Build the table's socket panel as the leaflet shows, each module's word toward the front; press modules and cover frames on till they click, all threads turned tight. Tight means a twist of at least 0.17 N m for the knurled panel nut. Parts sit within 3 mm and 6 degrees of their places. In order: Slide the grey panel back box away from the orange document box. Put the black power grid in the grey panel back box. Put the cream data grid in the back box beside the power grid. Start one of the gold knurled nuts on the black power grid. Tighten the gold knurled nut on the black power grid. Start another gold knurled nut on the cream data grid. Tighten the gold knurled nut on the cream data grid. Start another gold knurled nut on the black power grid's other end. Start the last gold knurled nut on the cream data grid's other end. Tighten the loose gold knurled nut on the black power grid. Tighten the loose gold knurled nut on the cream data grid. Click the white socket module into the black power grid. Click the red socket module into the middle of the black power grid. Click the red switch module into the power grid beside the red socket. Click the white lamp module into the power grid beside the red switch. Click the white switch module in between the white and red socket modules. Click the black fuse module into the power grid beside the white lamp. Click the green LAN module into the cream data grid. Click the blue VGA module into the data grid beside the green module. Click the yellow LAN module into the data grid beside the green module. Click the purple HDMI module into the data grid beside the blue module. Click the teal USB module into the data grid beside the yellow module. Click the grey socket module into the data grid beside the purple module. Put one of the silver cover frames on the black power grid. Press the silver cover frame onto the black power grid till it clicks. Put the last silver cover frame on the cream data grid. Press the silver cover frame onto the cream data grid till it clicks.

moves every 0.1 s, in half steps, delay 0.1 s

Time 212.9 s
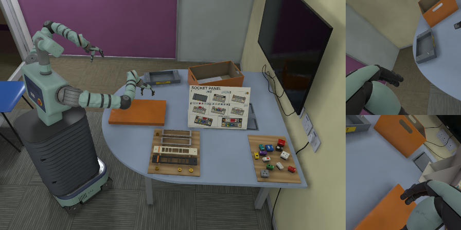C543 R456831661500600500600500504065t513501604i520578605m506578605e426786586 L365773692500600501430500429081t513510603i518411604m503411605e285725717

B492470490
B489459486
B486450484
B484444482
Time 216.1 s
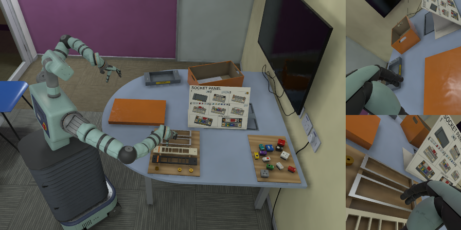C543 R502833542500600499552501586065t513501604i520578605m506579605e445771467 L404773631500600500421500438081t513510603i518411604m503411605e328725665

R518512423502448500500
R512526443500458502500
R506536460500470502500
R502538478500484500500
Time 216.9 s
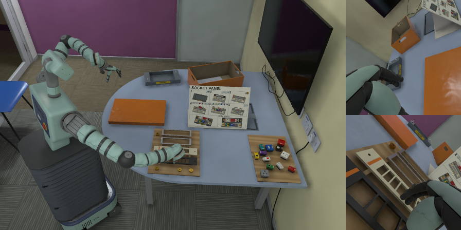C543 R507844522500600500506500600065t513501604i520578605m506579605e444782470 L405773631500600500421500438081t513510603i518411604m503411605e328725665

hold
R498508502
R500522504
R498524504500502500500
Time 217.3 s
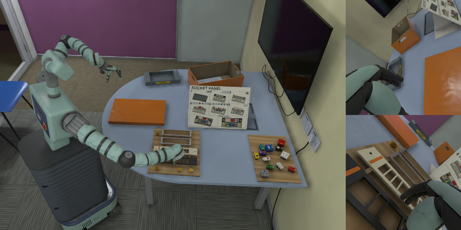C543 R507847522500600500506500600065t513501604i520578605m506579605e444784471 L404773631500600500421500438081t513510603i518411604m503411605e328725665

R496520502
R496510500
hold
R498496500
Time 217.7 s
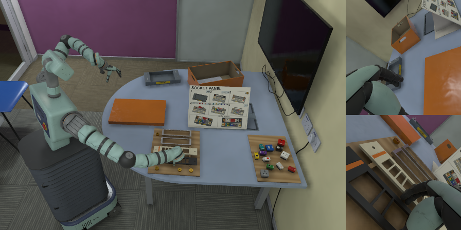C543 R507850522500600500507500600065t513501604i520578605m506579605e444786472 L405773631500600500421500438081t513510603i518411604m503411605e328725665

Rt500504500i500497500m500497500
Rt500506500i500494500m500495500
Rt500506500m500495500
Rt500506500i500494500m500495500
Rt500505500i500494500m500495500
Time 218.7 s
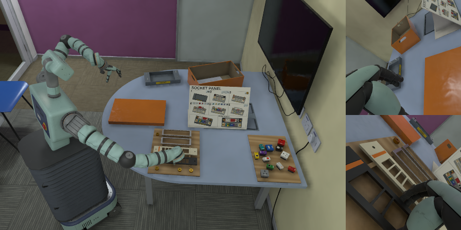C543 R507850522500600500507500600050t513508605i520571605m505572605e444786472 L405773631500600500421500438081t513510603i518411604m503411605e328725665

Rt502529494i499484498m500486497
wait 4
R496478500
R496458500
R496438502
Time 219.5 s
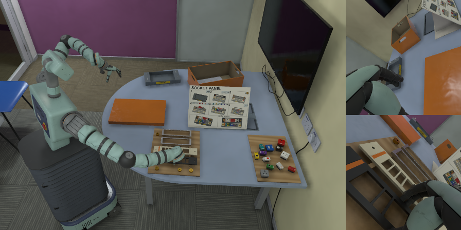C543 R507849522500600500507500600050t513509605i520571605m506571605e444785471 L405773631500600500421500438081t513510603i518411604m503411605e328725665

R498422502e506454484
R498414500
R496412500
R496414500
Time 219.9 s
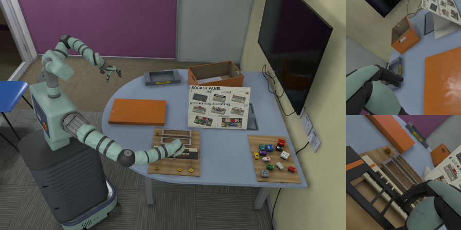C543 R507834523500600500507500600050t513509605i520571605m506571605e444776467 L405773631500600500421500438081t513510603i518411604m503411605e328725665

R498420500
R498436500
R496454502
R498474502
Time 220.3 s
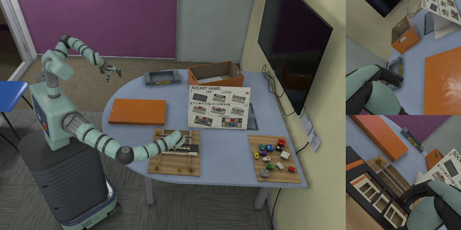C543 R507817522500600500507500600050t513509605i520571605m506571605e444766464 L405773631500600500421500438081t513510603i518411604m503411605e328725665

R498488500
hold
hold
hold
B501505500
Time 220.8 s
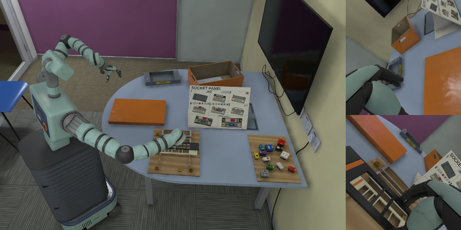C543 R507815523500600500507500600050t513509605i520571605m506571605e444766464 L405773631500600500421500438081t513510603i518411604m503411605e328725665

B502513500
B504523500
B506532501
B507541501
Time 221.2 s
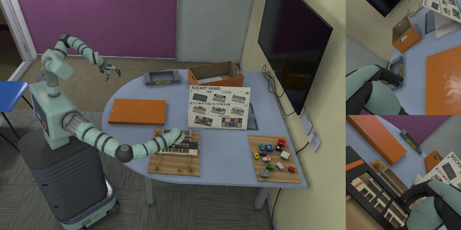C543 R505815527499600500507500600050t513509605i520571605m506571605e442766469 L402773635499600501421500438081t513510603i518411604m503411605e325725670

B508548501
B509554501
B510559501
B510563501
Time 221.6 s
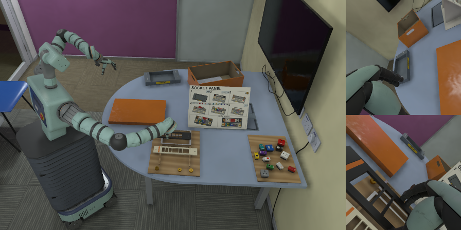C543 R494815546500600500507500600050t513509605i520571605m506571605e432766488 L392773655500600500422500438081t513510603i518411604m503411605e315725688

B511566501
B511567501
B511566501
B511564501
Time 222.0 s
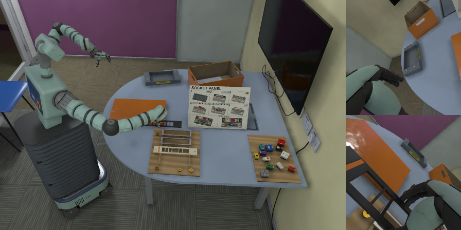C543 R478815576500600500506500600050t513509605i520571605m506571605e415766520 L375773684500600500422500438081t513510603i518411604m503411605e297725720

B510561501
B509557501
B509551501
B508544501
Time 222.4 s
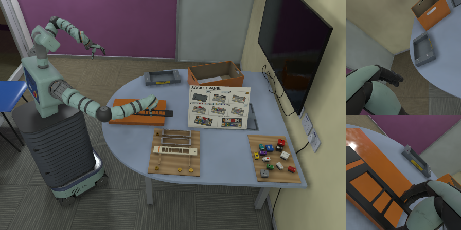C543 R467815597500600500506500600050t513509605i520571605m506571605e405766538 L364773705500600500422500437081t513510603i518411604m503411605e287725737

B506535501
B504527501
B503517500
B502508500
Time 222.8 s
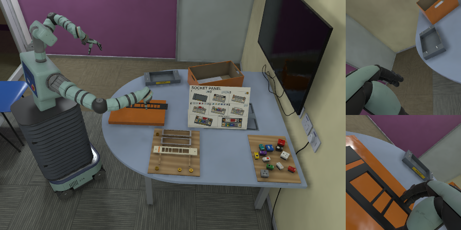C543 R459815612500600499506501600050t513509605i520571605m506571605e397766552 L355774720500600500422500437081t513510603i518411604m503411605e279725752

B504504500
B510506500
B518511500
B526516500
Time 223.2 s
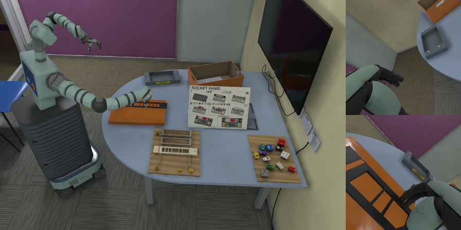C543 R459815614500600500506500600050t513509605i520571605m506571605e397766557 L355773722500600501422500437081t513510603i518411604m503411605e279725756

B534521501
B540526501
B546530500
B551532500
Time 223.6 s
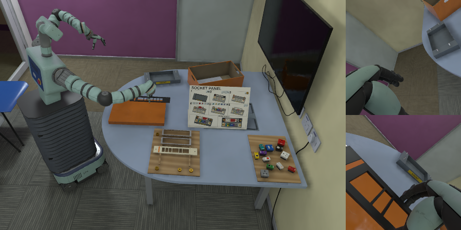C543 R464815632500600500506500600050t513509605i520571605m506571605e403766573 L361773739500600500422500437081t513510603i518411604m503411605e283726772

B554534501
B556536501
B557537501
B556536501
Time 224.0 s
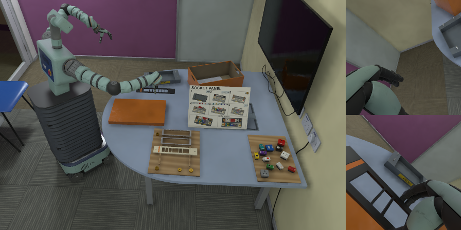C543 R475815662500600500505500600050t513509605i520571605m506571605e414766607 L371773769500600500422500437081t513510603i518411604m503411605e295725805

B555535501
B552533501
B547530500
B542527500
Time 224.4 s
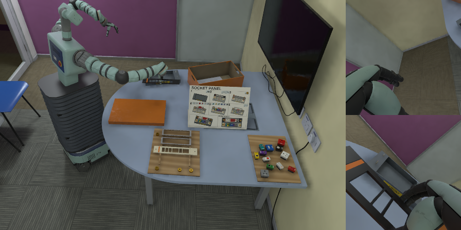C543 R483815689500600500505500600050t513509605i520571605m506571605e422766632 L379774796500600500423500437081t513510603i518411604m503411605e303725831

B536523501
B529518501
B521514500
B513509500
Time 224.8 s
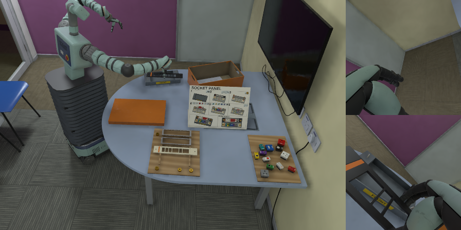C543 R488815705500600500505500600050t513509605i520571605m506571605e427766645 L384774812500600500423500437081t513510603i518411604m503411605e307725843

hold
hold
hold
hold
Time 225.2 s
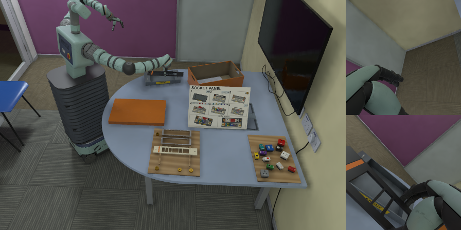C543 R489815709500600500505500600050t513509605i520571605m506571605e428766649 L385773815500600500423500437081t513510603i518411604m503411605e308725847

hold
hold
hold
hold
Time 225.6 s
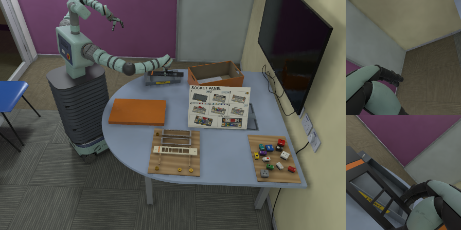C543 R490815709500600500505500600050t513509605i520571605m506571605e428766649 L385774815500600500423500437081t513510603i518411604m503411605e308725847

R496496502
R492502519500498500500
R487510543500494500500
R483520569500490500500
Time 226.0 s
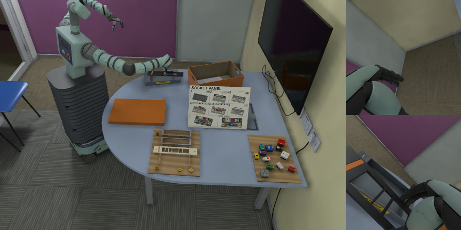C543 R489815710500600500504500600050t513509605i520571605m506571605e428767650 L385773815500600500423500437081t513510603i518411604m503411605e308725847

R479524588500488498500
R476526596500488498500
R474528598500488498500
R474530598500488500500
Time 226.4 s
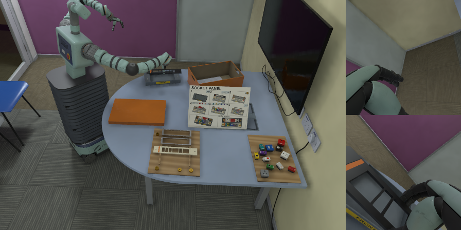C543 R485822728500600500496500600050t513509605i520571605m506571605e432773659 L385773815500600500423500437081t513510603i518411604m503411605e308725847

R476530596500488500500
R480534578500490498500
R484540559500492498500
R488540535
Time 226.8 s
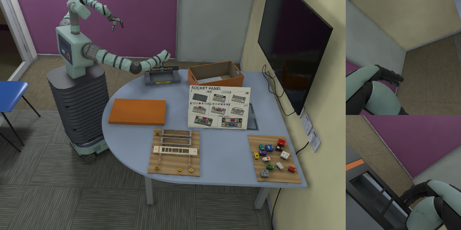C543 R481830748500600499487501599050t513509605i520571605m506571605e435780674 L385773815500600500423500437081t513510603i518411604m503411605e308725847

R492536515502498498500
R496520504
hold
R498496500
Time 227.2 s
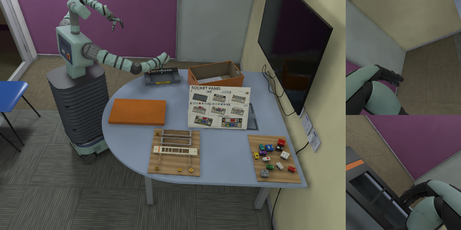C543 R480838753500600500485500599050t513509605i520571605m506571605e434785679 L385773815500600500423500437081t513510603i518411604m503411605e308725847

hold
R498496500
R498500500
R498506500
R498506500
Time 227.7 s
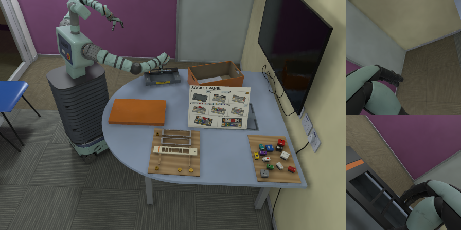C543 R480839753500600500485500599050t513509605i520571605m506571605e434786680 L385773815500600500423500437081t513510603i518411604m503411605e308725847

R498504500
R498502500
R496500500
R496498500
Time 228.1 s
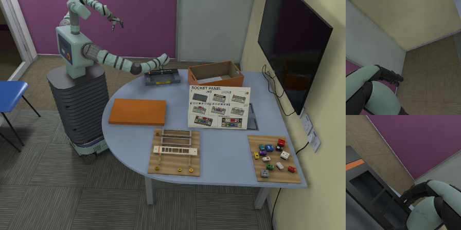C543 R480840753500600500485500599050t513509605i520571605m506571605e434786680 L385773815500600500423500437081t513510603i518411604m503411605e308725847

hold
hold
R498502500
R496508500
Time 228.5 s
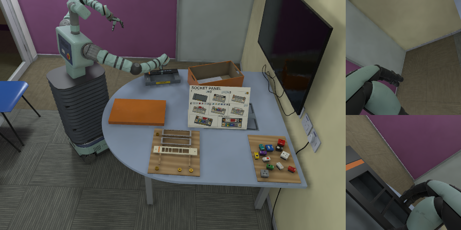C543 R480841753500600500485500599050t513509605i520571605m506571605e434787680 L385773815500600500423500437081t513510603i518411604m503411605e308725847

R496510498
R498510498
hold
hold
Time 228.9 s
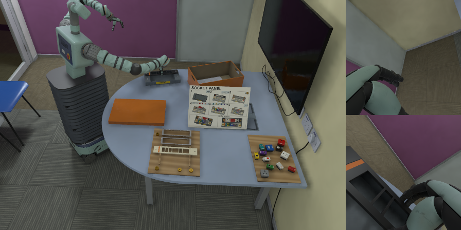C543 R480843753500600500485500599050t513509605i520571605m506571605e434788681 L385773815500600500423500437081t513510603i518411604m503411605e308725847

R496496500
hold
hold
hold
Rt500515498i499492500m500493499
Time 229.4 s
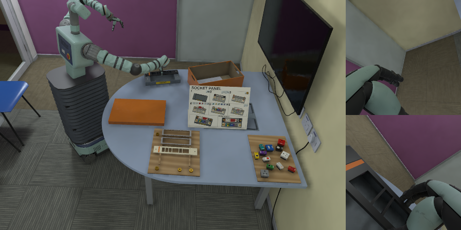C543 R480844753500600500485500599050t513509605i520571605m506571605e434788681 L385773815500600500423500437081t513510603i518411604m503411605e308725847

Rt500499500i500499500m500499500
Ri500501500m500501500
Rt500499500i500502500m500502500
Rt500499500i500502500m500502500
Rt500498500i500503500m500503500
Rt500495500i500505500m500506500
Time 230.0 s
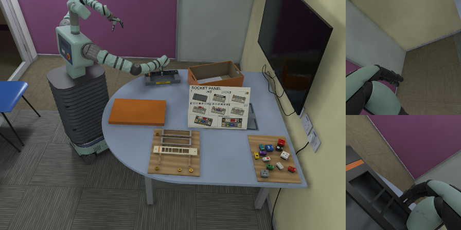C543 R480844753500600500485500599055t513505605i520574605m506573605e434788681 L385773815500600500423500437081t513510603i518411604m503411605e308725847

Rt500497500i500503500m500507500
Ri500499500
Ri500498500m500505500
Rm500499500
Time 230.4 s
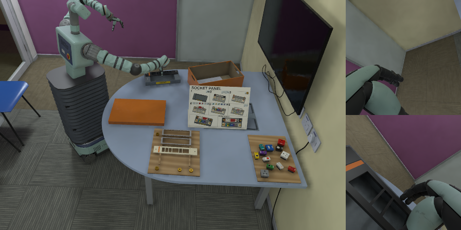C543 R480844753500600500485500599063t513502605i520576605m506580605e434788681 L385773815500600500423500437081t513510603i518411604m503411605e308725847

Rt500501500m500496500
R498486500
R498466500
R499448494500502500500t500499500i500501500e509470489
R502440482
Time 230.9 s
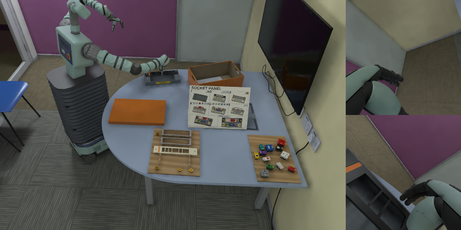C543 R480841753501600500485500599060t513503605i520576605m506576605e434787680 L385773815500600500423500437081t513510603i518411604m503411605e308725847

R510448465500506500500t500498500i500502500m500501500
R518470444500512502500
R519486438500512502500t500498500i500502500m500502500
R516494445500510500500
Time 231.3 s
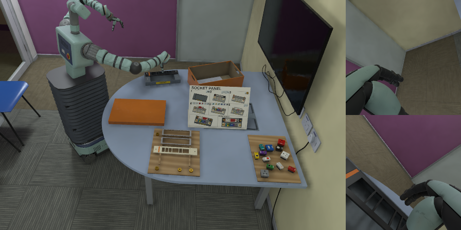C543 R483831744500600500491500600063t513501605i520577605m506577605e434780670 L385773815500600500423500437081t513510603i518411604m503411605e308725847

R510496465500508500500
hold
R498496498
hold
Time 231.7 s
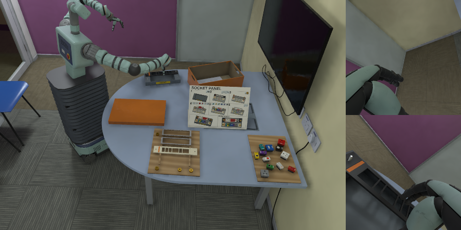C543 R485831738500600500496500600065t513500605i520578605m506578605e434779667 L385773815500600500423500437081t513510603i518411604m503411605e308725847

hold
B498499500
B493495500
B484489500
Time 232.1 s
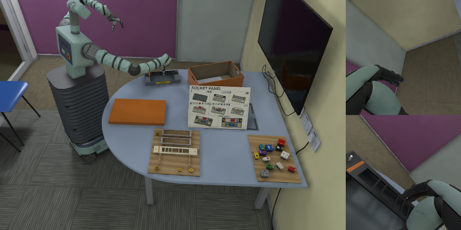C543 R485831737500600500496500600065t513500605i520578605m506578605e433779667 L385774815500600500423500437081t513510603i518411604m503411605e308725847

B476483500
B469478500
B462473499
B455469499
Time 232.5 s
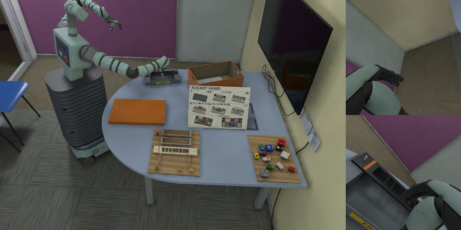C543 R481831723500600500496500600065t513500605i520578605m506578605e429779649 L381773801500600500423500437081t513510603i518411604m503411605e303725830

B451466500
B448464500
B446463499
L498498500 B445462499
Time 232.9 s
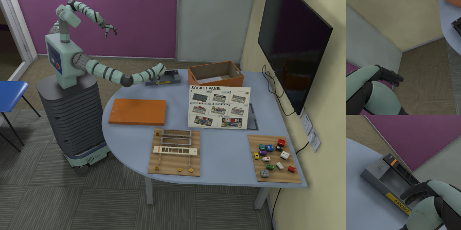C543 R474831697500600500496500600065t513500605i520578605m506578605e421779623 L374773775500600500423500437081t513510603i518411604m503411605e296725803

R498496500 B446462500
B448463500
B451466499
B455469499
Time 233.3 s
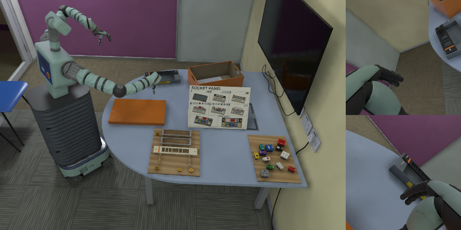C543 R467831672500600500496500600065t513500605i520578605m506578605e415779603 L367773750500600500422500437081t513510603i518411604m503411605e290725783

B460472500
B467477500
B474482499
B482488500
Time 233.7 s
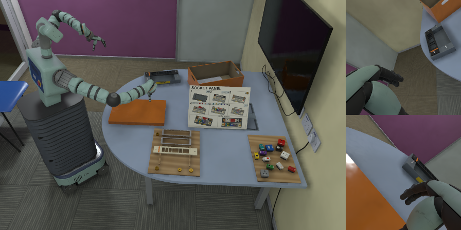C543 R461831651500600500496500600065t513500605i520578605m506578605e409780582 L361773729500600501422500437081t513510603i518411604m503411605e284725762

B491494500
B497496500
B498491500
B496482500
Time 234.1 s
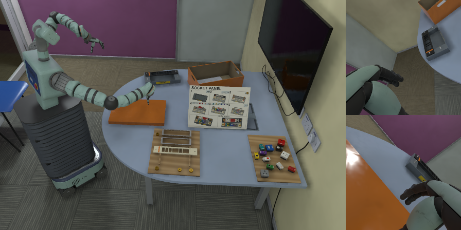C543 R459831646500600500496500600065t513500605i520578605m506578605e408780576 L359773724500600500422500437081t513510603i518411604m503411605e283725756

B494472500
B492463499
B490455499
B489448500
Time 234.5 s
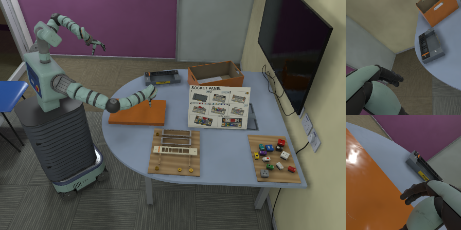C543 R464831635500600500496500600065t513500605i520578605m506578605e413779565 L364773713500600500422500437081t513510603i518411604m503411605e288725745

B488443500
B486438499
B485435499
B486434499
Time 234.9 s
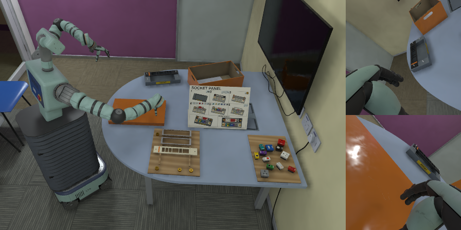C543 R476831612500600500496500600065t513500605i520578605m506578605e424779542 L376774691500600500422500437081t513510603i518411604m503411605e300725723

B486435499
B486436499
B486439499
B487444499
